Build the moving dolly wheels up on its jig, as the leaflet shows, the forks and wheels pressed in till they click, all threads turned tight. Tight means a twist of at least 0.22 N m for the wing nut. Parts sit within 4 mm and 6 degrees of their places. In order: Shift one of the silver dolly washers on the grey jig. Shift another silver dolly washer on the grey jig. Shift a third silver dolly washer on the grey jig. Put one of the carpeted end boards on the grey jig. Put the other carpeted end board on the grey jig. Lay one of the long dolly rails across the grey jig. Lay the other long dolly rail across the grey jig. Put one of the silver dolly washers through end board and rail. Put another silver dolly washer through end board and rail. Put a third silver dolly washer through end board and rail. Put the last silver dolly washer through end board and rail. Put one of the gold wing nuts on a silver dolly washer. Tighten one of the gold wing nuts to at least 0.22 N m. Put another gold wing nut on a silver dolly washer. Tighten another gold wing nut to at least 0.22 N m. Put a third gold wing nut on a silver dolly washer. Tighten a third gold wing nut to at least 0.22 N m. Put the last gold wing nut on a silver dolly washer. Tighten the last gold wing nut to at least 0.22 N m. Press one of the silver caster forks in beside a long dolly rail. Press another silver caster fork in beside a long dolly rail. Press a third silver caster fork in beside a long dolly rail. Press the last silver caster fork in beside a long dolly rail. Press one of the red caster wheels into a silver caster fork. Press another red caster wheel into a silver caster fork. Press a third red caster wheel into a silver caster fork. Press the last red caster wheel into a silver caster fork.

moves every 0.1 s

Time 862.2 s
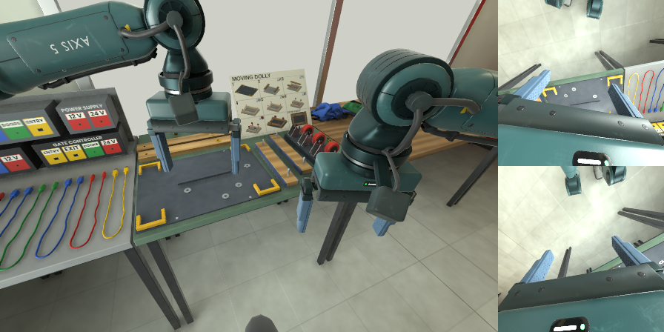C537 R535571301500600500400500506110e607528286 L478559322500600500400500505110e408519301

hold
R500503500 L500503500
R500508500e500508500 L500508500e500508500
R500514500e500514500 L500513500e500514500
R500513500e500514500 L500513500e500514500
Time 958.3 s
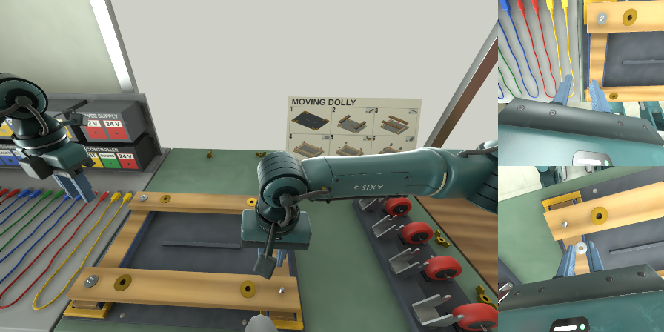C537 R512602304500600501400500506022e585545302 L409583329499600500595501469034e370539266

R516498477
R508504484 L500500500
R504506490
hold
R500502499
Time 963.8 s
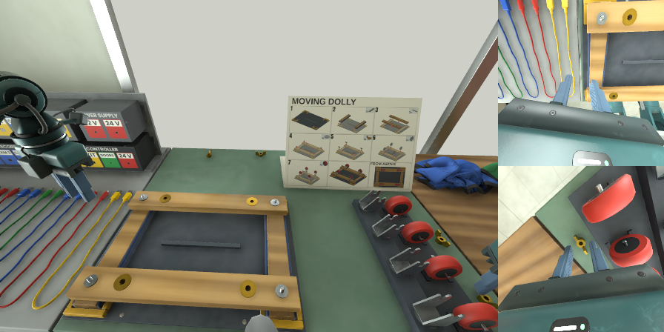C537 R622615293501600500409501542031e633543222 L409583329499600500595501469034e370539266

hold
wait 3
R500509500
R500517500499500500500
R500517500
R500511500
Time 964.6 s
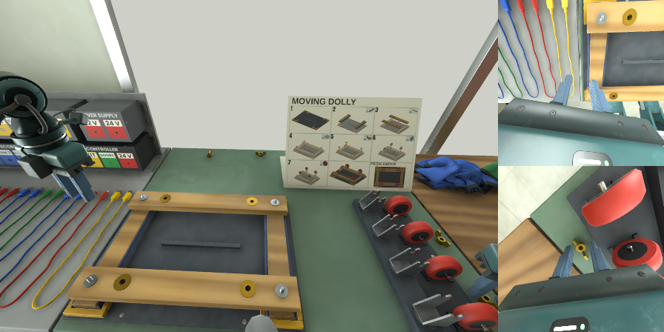C537 R621620293501600499409501541031e633543223 L409583329499600500595501469034e370539266

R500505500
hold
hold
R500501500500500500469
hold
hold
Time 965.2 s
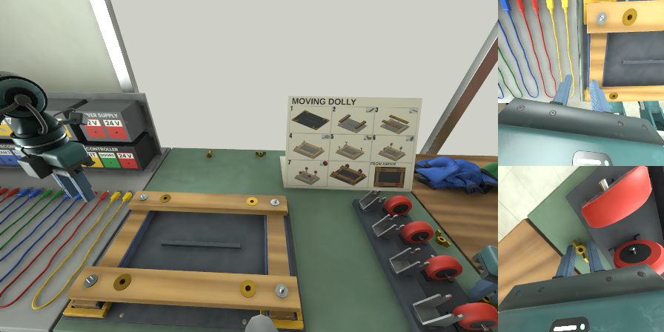C537 R622621293501600499409501541023e634543224 L409583329499600500595501469034e370539266

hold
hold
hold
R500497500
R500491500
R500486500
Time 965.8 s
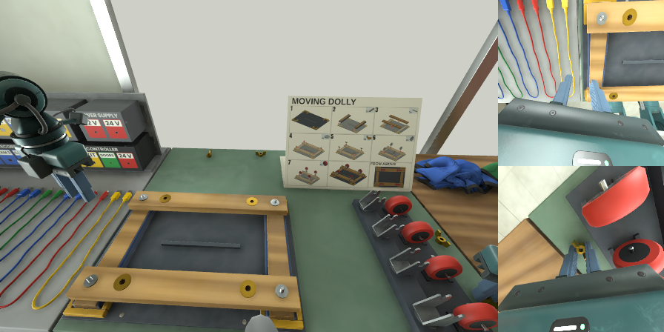C537 R621620293501600499409501541016e634543223 L409583329499600500595501469034e370539266

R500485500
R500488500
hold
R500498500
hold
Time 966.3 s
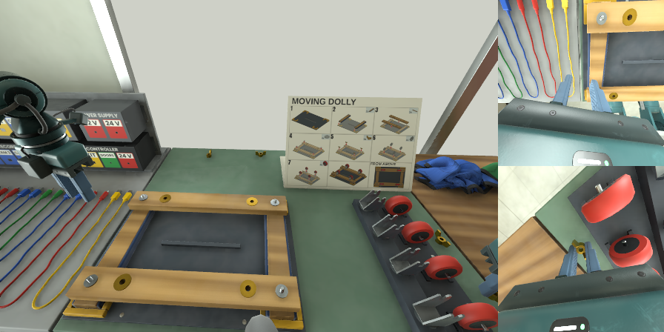C537 R621615293501600499409501542016e633542222 L409583329499600500595501469034e370539266

hold
R494489500
R485478500500498500500
R469470501500495500500
R455469501500492500500
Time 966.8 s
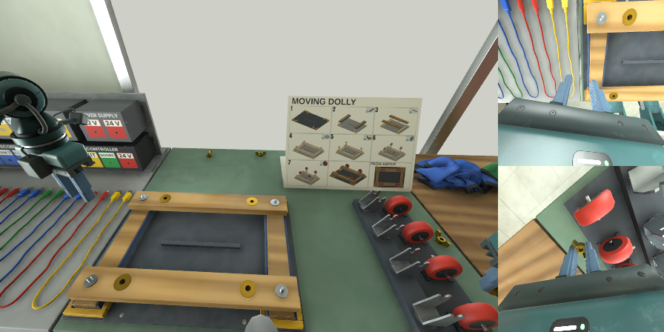C537 R615607293501600499408501539016e633542222 L409583329499600500595501469034e370539266

R444472502500490500500
R438478501499490500500
R436483501499490501500
R435487501499491501500
R434490501500491501500e492494556 Le501500500
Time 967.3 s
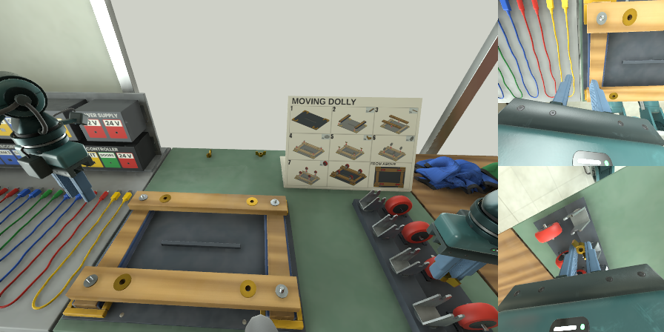C537 R587597294501600499403501524016e633544240 L409583329499600500595501469034e370539266

R434493501500491500500e485491562
R435495502500491500500e478491566
R434499501499491501500 Le500498499
R434501502500491501500
R434503502500491501500
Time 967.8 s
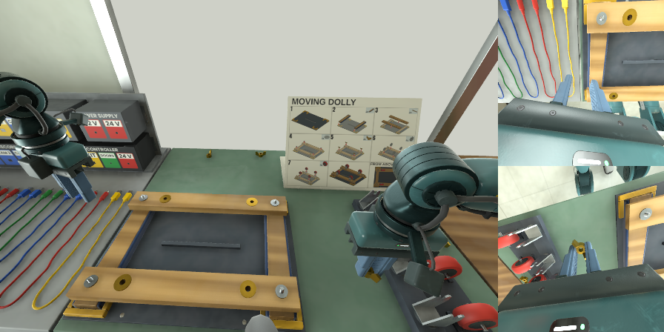C537 R548595296501600499400501506016e620541275 L409583329499600500595501469034e370539266

R434507502500491501500
R436511502500490501500
R444515502500492501500
R456516501500495501500e458505527
R472515501e471505515
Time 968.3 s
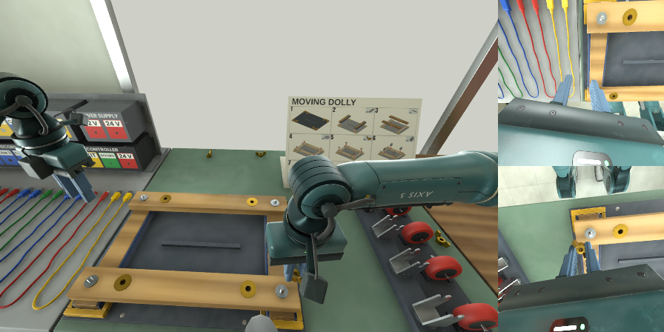C537 R518600296501600499400501492016e593543299 L409583329499600500595501469034e370539266

R485510501
R495506501
R499502501
hold
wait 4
R500501499
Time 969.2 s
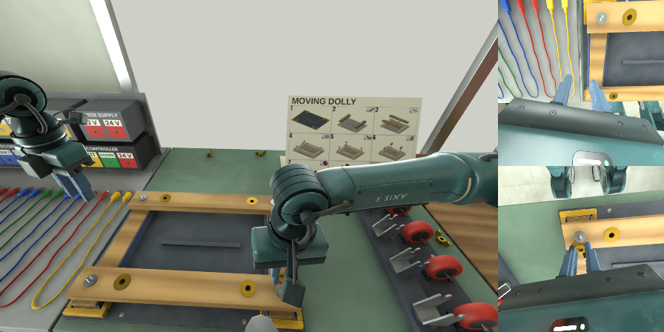C537 R514603297500600499400500491016e589544300 L409582329499600500595501469034e370539266

R501502497
R501503495
R501503495
R501503495
R501504496
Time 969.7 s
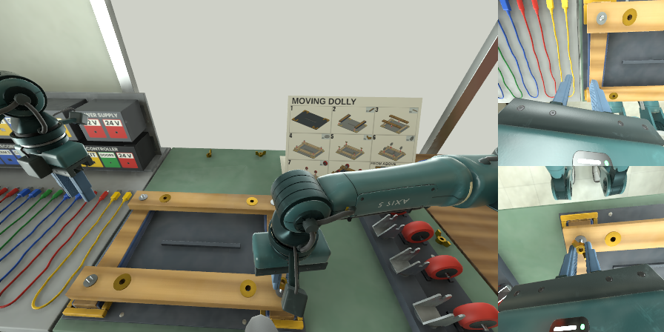C537 R515604295500600499400500491016e589545300 L409582329499600500595501469034e370539266

R500505498
R500506499
R500506500
R500504500
hold
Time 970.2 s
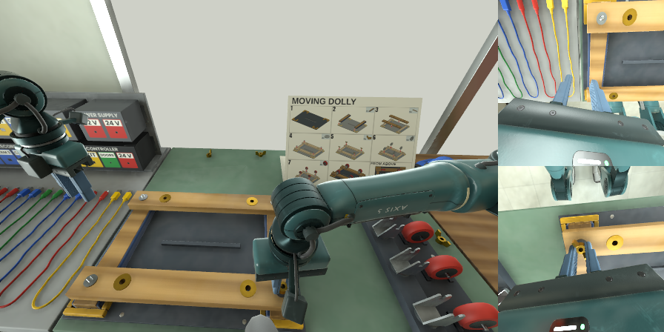C537 R515606294500600499400500491016e589546300 L409582329499600500595501469034e370538266

R500500500
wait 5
R500500500500500499530
hold
hold
hold
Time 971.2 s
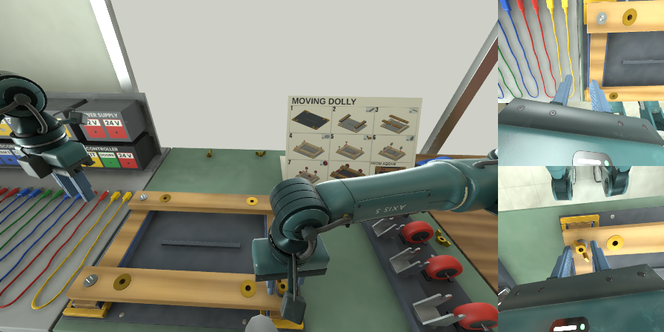C537 R515606294501600499400501491040e589546300 L409582329499600500595501469034e370539266

hold
hold
R502500507500499500500
R507500519501497500500
R514500523501496501500
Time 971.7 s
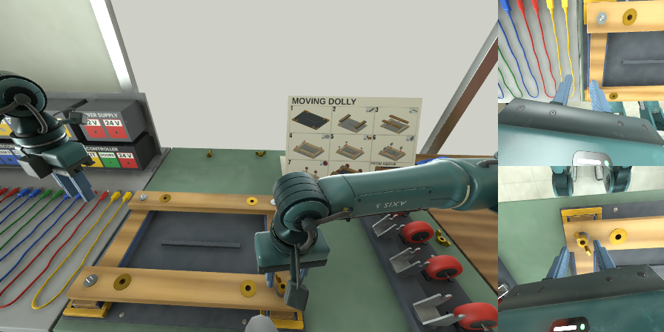C537 R517606299501600500401501489046e590546300 L409582329499600500595501469034e370539266

R520500517500496501500
R522500505500497500500
R522500495500497499500
R517500484500496499500
R511500473500496500500
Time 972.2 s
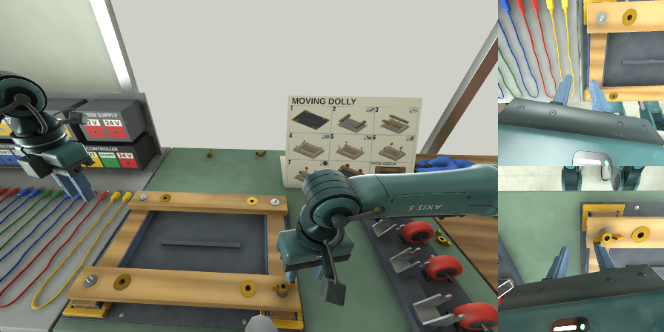C537 R526606299501600500401501483046e600546294 L409582329499600500595501469034e370539266

R502501471500496500500
R492501475500496500500
R483500486500496500500
R477500495499497500500
R477500507499497500500
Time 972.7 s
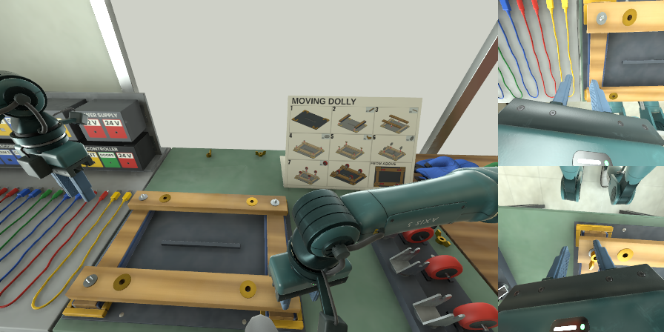C537 R522607289501600500403501477045e595547297 L409582329499600500595501469034e370539266

R480500521500496500500
R488500529500496500500
R497500529500497500500
R508500524500497500500
R518500516501496500500
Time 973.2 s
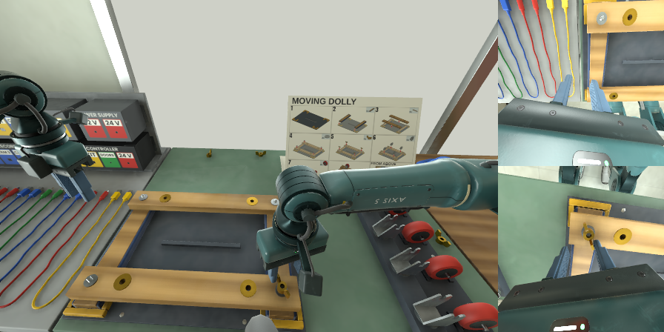C537 R518607301501600499405501470046e592547299 L409582329499600500595501469034e370539266

R522500506501496501500
R522500494500496500500
R518500482500497500500e516495489
R512500473500497499500
R503500472500496500500
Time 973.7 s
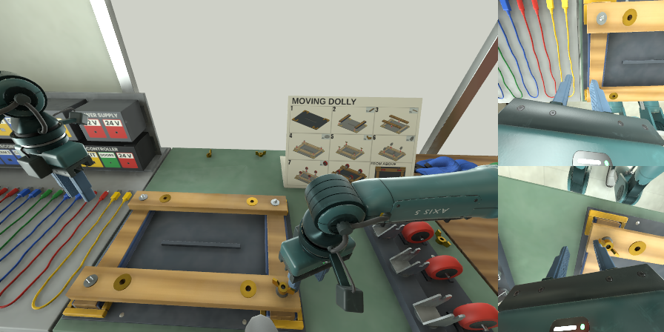C537 R527607295501600500407501464046e601545293 L409582329499600500595501469034e370539266

R491501477499496500500
R482501487500496500500
R478500495500496500500
R477500507500496500500
R479500522500496500500
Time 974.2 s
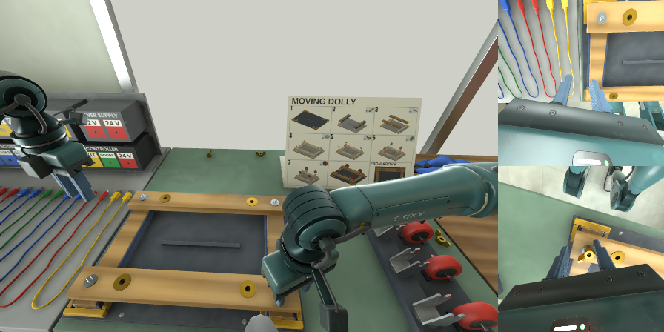C537 R519607292501600501409501458045e593546299 L409582329499600500595501469034e370539266

R486500529500496500500
R496500528500497501500
R508500522500497501500
R518500516500497500500
R523500505501497500500
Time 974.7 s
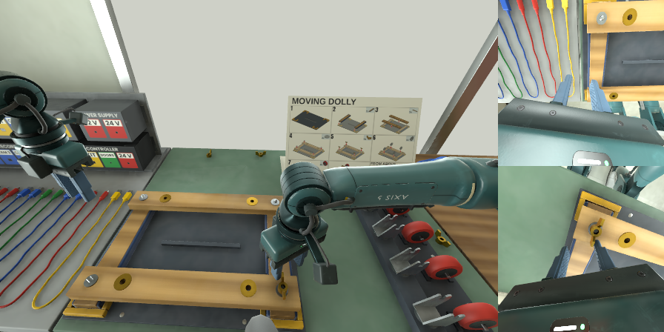C537 R519607304500600500412500452046e593546298 L409582329499600500595501469034e370539266

R523500492501496500500
R519500481500496500500
R513500475500496499500
R503501474500496499500
R490501478500496500500
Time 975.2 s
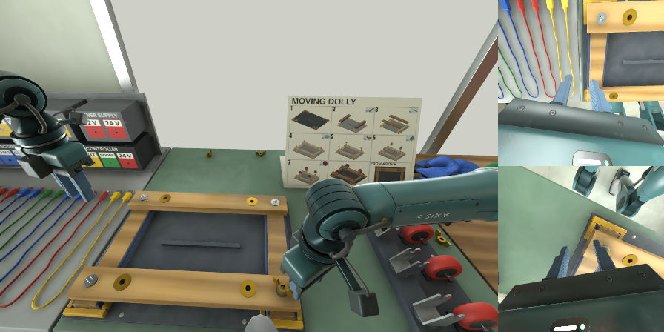C537 R526607294501600501416501446046e601546294 L409582329499600500595501469034e370539266

R481500486499496500500
R477500496499496500500
R477500509500497500500
R478500522500497500500
R485500528500496500500
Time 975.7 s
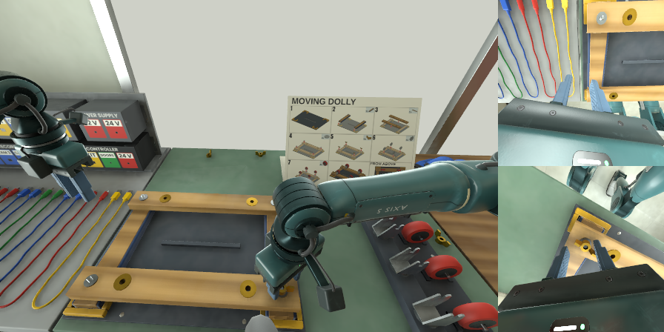C537 R515607298501600500420501441046e590547300 L409582329499600500595501469034e370539266

R497500527500496501500
R509500521500497501500
R518500515501497500500
R522500504501496500500e521495489
R525500490500496500500
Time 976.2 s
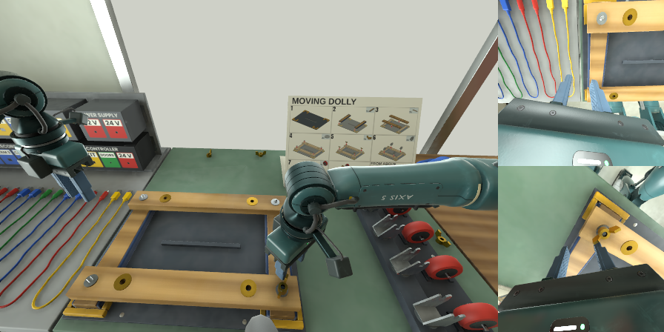C537 R521607305500600500423501436046e595546297 L409582329499600500595501469034e370539266

R521500480500497500500
R513501476500497499500
R501501477500496499500
R489501479499496500500
R481500487499496500500
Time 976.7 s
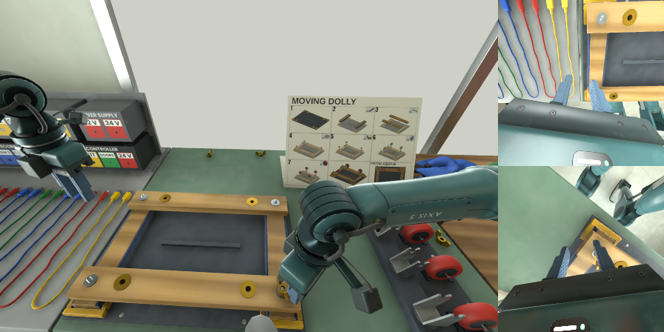C537 R523607294501600500428501431045e599546295 L409582329499600500595501469034e370539266

R476500497500496500500
R476500510500496500500
R478500520500496500500
R486500515
R497500496
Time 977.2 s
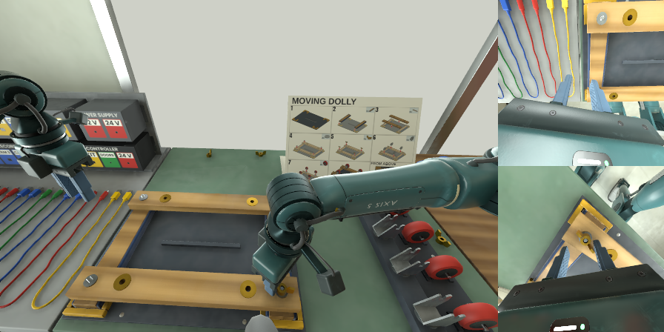C537 R514607298501600500432501427046e588546301 L409582329499600500595501469034e370539266

R504500484
hold
R501500497
hold
hold
R500500500500500500460
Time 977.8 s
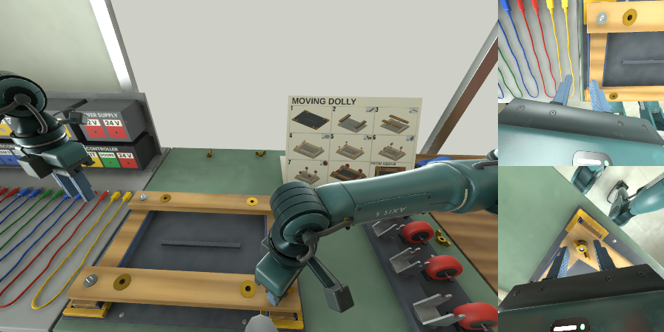C537 R515607294501600501432501427046e589546300 L409582329499600500595501469034e370539266

R500500500500500500460
R500500500500500500460
hold
hold
R500500501
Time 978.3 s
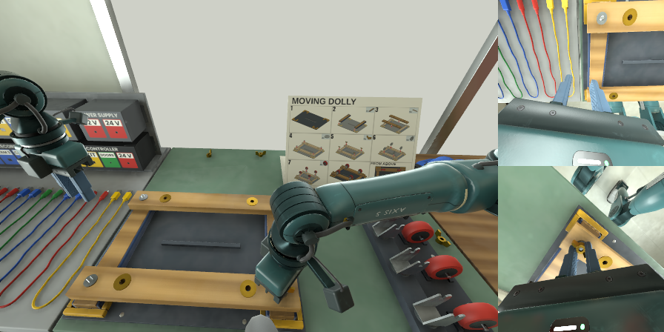C537 R515607294501600501432501427016e589546300 L409582329499600500595501469034e370539266

R500500501500511500500
R500500501500531500500
R500500501500546501500
R500500501500552501500e501502499
R500500501500553500500
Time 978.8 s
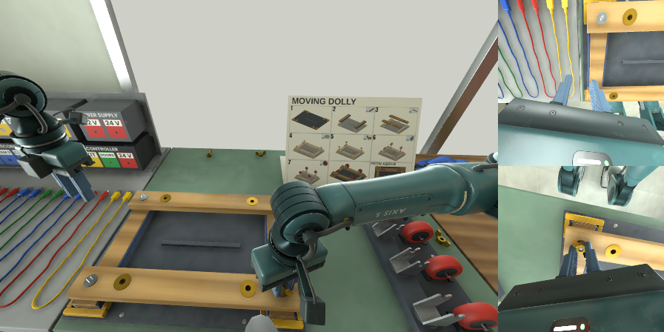C537 R515607294501600500403501474016e589548300 L409582329499600500595501469034e370539266

R499500501500552500500
R499500501501541500500
R499500501501522500500
hold
hold
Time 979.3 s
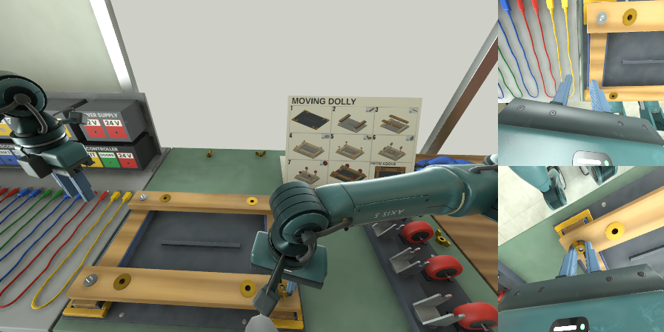C537 R515607294501600501404501529016e589549300 L409582329499600500595501469034e370539266

R500500500500500500500
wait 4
R500500500500500500518
hold
hold
hold
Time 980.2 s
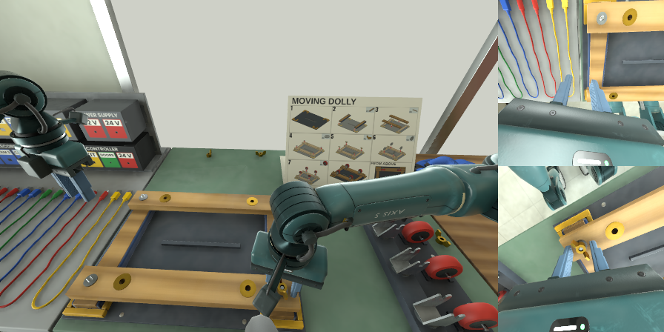C537 R515607294501600501404501529034e589549300 L409582329499600500595501469034e370539266

R500498500
R501488500
R504475501
R514461503
R524453505500501500497
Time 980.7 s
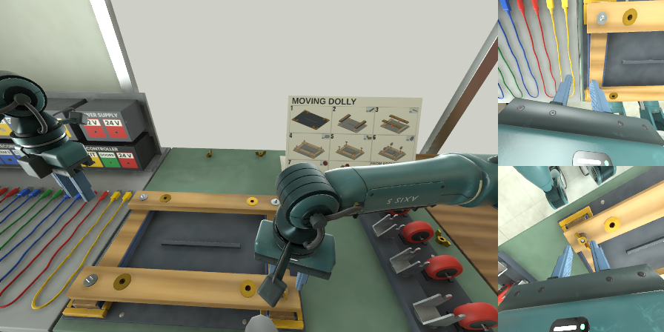C537 R516600295501600501404501529034e592543299 L409582329499600500595501469034e370539266

R535452507
R543456509499502499500
R549462511
R553468514500501500500
R557474515500501500500
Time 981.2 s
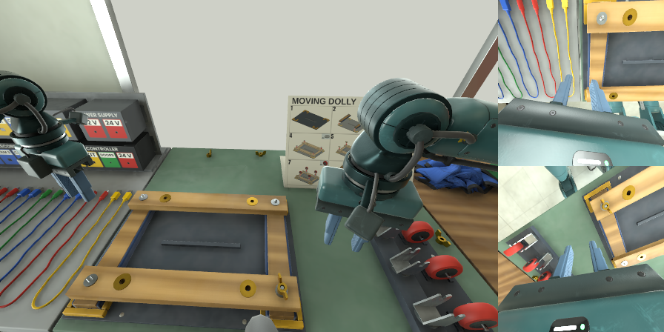C537 R540576300501600500405500531031e611535284 L409582329499600500595501469034e370539266

R559479516500502500500e533497458
R560485518
R561490519500502499500
R561497520
R561502521500502499500
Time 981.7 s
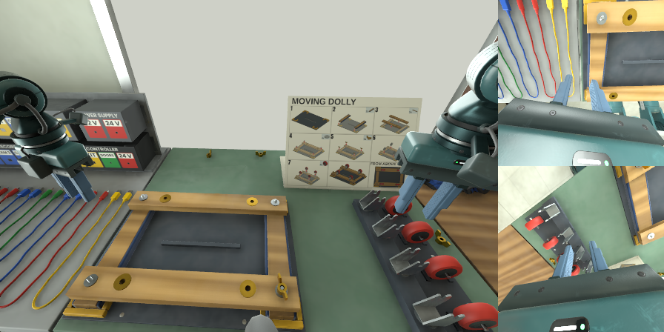C537 R568569308500600500406500534031e626537263 L409583329499600500595501469034e370539266

R561508522
R560513522500502500500
R558521522
R555528522500501499500
R551536521500501499500
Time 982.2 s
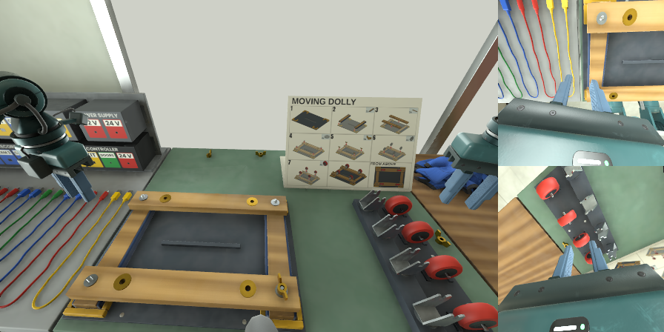C537 R602577319500600499407500536031e630541253 L409583329499600500595501469034e370539266

R546543520500502499500
R540550517e501507500
R532555515501502499500e500506502
R524557511e499509502
R516555507
